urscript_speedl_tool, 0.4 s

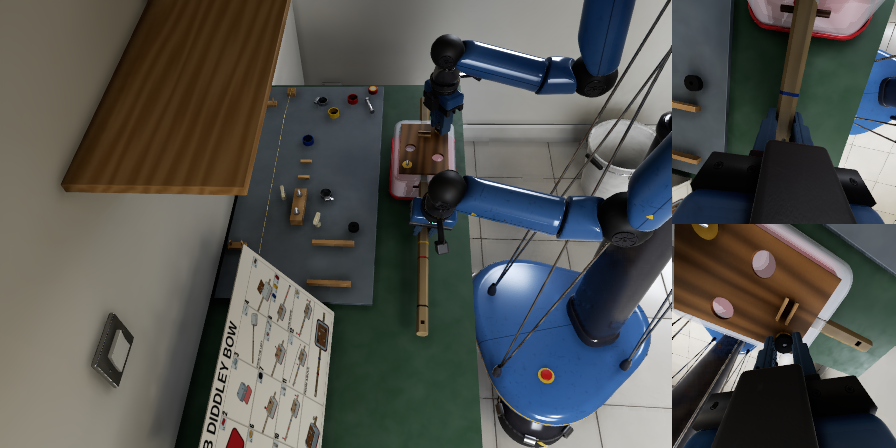R 186 1049 1076, 0 100 0, -52 0 86, 25. L 118 1090 782, -14 95 28, 98 17 -9, 23. Base. Camera 1142, -6 80 59, 100 8 0

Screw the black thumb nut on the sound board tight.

speedl(in_tool([0.000, 0.000, 0.001, 0.00, 0.00, 2.00]), a=5) # right
rq_move(201) # right
speedl(in_tool([0.000, 0.000, 0.000, 0.00, 0.00, 0.00]), a=5) # left
rq_move(223) # left
set_base([0.000, 0.000, 0.000])
